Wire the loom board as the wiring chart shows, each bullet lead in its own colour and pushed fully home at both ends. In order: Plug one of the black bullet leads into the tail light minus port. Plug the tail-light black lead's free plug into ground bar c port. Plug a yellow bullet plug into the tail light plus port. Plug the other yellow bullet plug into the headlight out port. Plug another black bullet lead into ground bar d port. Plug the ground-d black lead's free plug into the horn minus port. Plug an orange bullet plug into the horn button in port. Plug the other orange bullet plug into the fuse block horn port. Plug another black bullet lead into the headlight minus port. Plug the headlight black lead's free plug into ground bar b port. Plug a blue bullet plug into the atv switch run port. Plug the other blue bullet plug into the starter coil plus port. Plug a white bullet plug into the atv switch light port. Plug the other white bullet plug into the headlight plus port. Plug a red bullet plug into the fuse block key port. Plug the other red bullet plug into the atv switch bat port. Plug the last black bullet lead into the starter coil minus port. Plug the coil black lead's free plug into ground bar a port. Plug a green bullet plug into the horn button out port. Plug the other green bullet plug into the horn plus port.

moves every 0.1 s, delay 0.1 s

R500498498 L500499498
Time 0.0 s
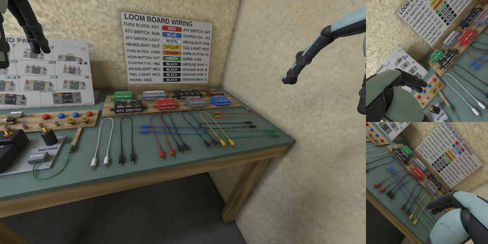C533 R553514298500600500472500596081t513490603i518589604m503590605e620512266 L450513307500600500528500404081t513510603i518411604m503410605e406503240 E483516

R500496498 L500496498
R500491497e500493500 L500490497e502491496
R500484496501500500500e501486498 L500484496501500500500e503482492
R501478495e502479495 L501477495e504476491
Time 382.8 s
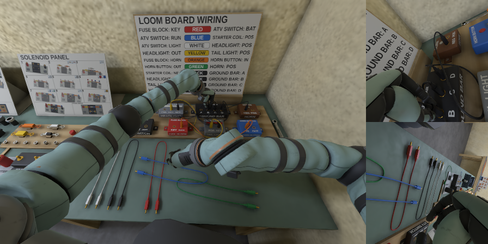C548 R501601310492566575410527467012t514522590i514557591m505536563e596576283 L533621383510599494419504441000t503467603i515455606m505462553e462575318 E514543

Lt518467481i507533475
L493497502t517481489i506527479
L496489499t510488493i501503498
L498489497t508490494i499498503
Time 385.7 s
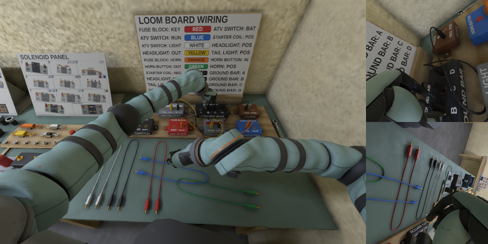C548 R501601309492566575410527467012t514522590i514557591m506536563e596576283 L533620383498600505419501441016t513475604i510430607m505463562e461575318 E514543

Li502511499
Li501508499m500500501
hold
L499499499500497500500
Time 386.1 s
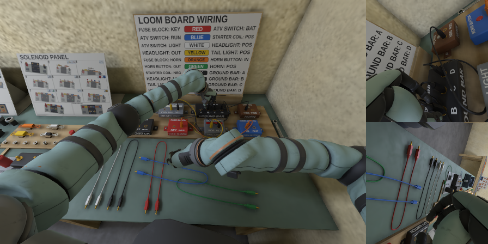C548 R501601309492566575410527467012t514522590i514557591m506536563e596576283 L533620383497600505419501441009t513475604i513444606m505463562e461575318 E514543

L499499499500491500500
L499499499500486500500
L499499499500485500500
L499498498500485500500
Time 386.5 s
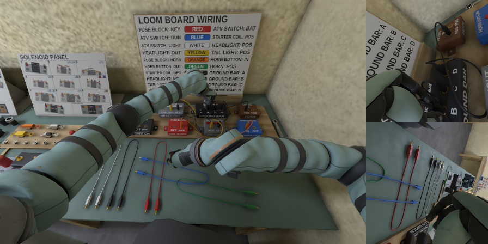C548 R501601309492566575410527467012t514522590i514557591m506536563e596576283 L532620383497600504427500432008t513475604i513446605m505463563e460575318 E514543

L499498499500484500500m500501500e503497500
L499499499501486500500
L499499499
hold
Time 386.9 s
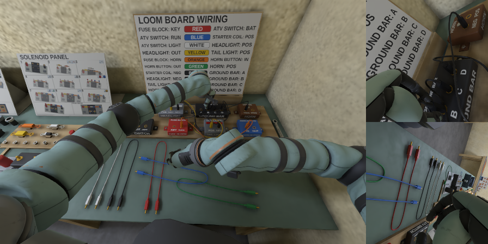C548 R501601309492566575410527467012t514522590i514557591m506536563e596576283 L532620383496600504444501417008t513475604i513446605m505464563e461574318 E514543

L500498498500500500500
Lm500499500
hold
L499498499500497500500t500496500i501505500
L499498499500491500500t500495500
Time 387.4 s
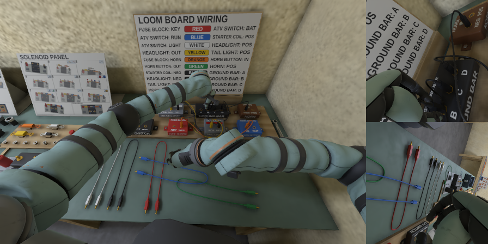C548 R501601309492566575410527467012t514522590i514557591m506536563e596576283 L532620383496600504446501416008t513475604i513446605m505464563e461574318 E514543

L499499499500489500500i501505500
Lt499495500i500506500
L500498498500498500500t500499499i500502499
Lt500493498i501508498m500500499
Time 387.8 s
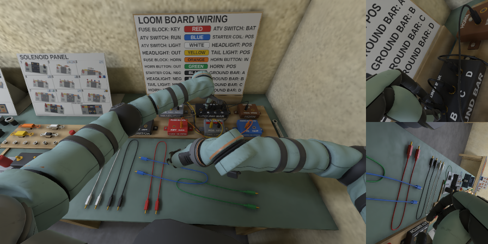C548 R501601309492566575410527467012t514522590i514557591m506536563e595576283 L532620383496600503456501410002t513471605i513450606m505463563e462574318 E514543

Lt501488496i502513495m500500497
Lt501486496i502515495
Lm500500497
Lm500500497
hold
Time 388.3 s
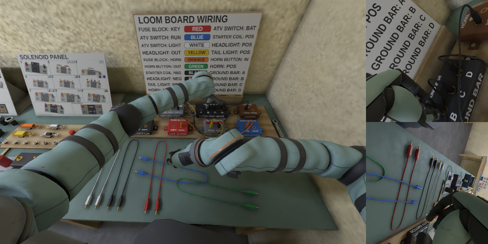C548 R501601309492566575410527467012t514522590i514557591m506536563e596576283 L532620383496600503456501410000t513470605i513451606m505463559e463574318 E514543

Lm500500497
hold
L499499498t502479491i504521490m500500497
L500501498t505467482i508533480
L500504498t507460474i510539471m500500498
L499509497t507460474m500499498
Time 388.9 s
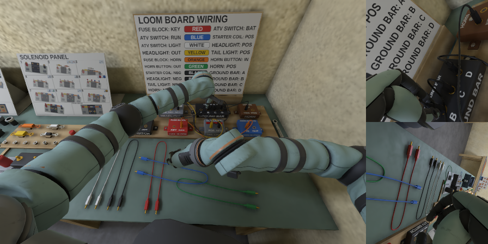C548 R501601309492566575410527467012t514522590i514557591m506536563e596576283 L532620383496600503456501410000t512469604i513452606m506463555e463575318 E514543

L499513497i510539471
L499511498t507461474
L499507499m500500499
L499499500
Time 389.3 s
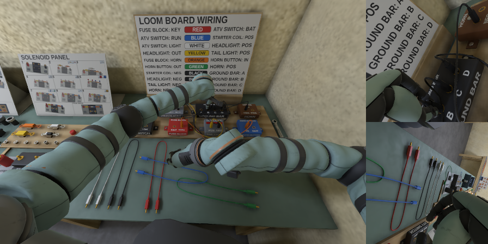C548 R501601310492565575410527467012t514522590i514557591m506536563e596576284 L532622384496600504456502410000t512467603i513450606m506462553e463575319 E514543

L500494500
L500493500
hold
hold
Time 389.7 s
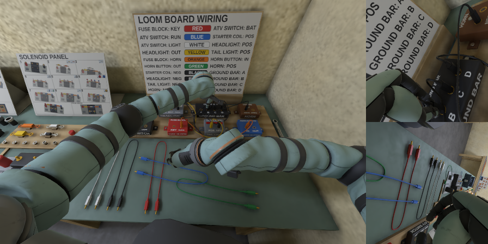C548 R501601309492566575410526467012t514522590i514557591m506536563e596576282 L532621383495600503456500410000t512467604i513451606m506462553e463575317 E514543

hold
hold
hold
Lt506464476i509540472
Lt504476488i506528485m500500502
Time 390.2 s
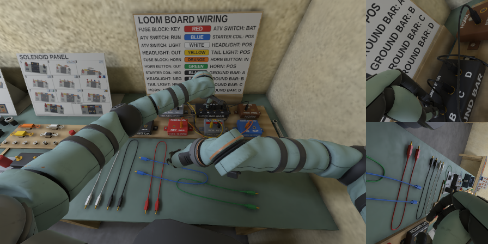C548 R501601309492566575410527467012t514522590i514557591m506536563e596576282 L532620383496600503456501410000t512467604i513450606m506462553e463575318 E514543

Lt501496498i501508496m500501506
Lt500507501i499496500m500501508
L500492498t500507501i499495500
L500488498t501507501m500500504
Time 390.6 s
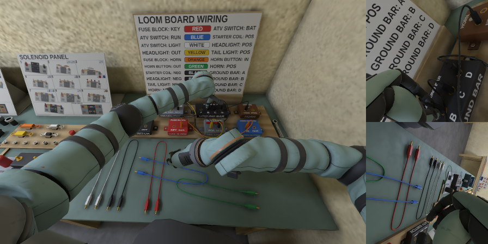C548 R501601309492566575410527467012t514522590i514557591m506536563e596576282 L532620383496600503456501410003t512471604i513449605m506463559e463575318 E514543

L500491498t501504500i500497499
Lt500501500m500500502
hold
L499499499i500499500
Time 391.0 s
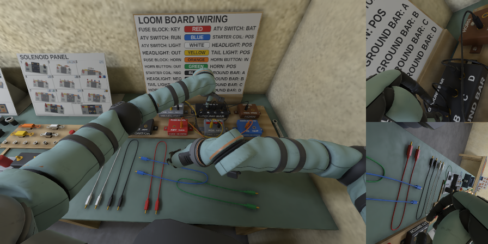C548 R501601309492566575410527467012t514522590i514557591m506536563e596576283 L533617383496600503456501410009t513476604i513445605m506463562e463573318 E514543

hold
hold
Lt500495500i500502501
Li500503501
Lt500495500i500504500
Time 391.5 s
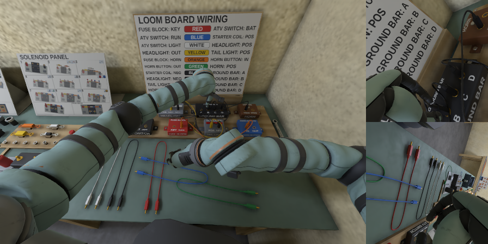C548 R501601309492566575410527467012t514522590i514557591m506536563e596576283 L532617383496600503456501410007t513474605i513445605m506463563e463573318 E514543

Lt500495500i500506500
Lt500495500i501507500
Lt500495500
Lt500500499i501508499
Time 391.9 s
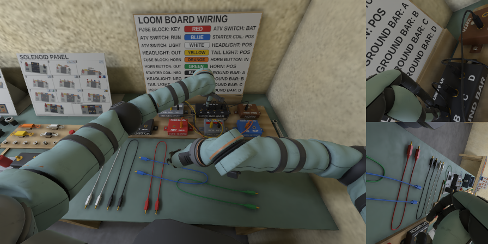C548 R501601309492566575410527467012t514522590i514557591m506536563e596576283 L532617383496600503456501410000t513469605i513450606m506463563e463573318 E514543

Li501508499
Lt500501499i501508498
L500499499t501493499i501505498m500500499
Lt501489498i501508497m500500497
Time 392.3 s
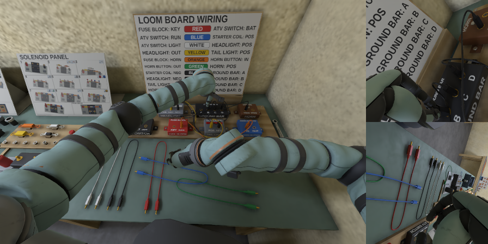C548 R501601309492566575410527467012t514522590i514557591m506536563e596576283 L532617383496600503456501410000t513471605i514455606m506463563e463573318 E514543

hold
Lm500500497
Lm500500497
hold
hold
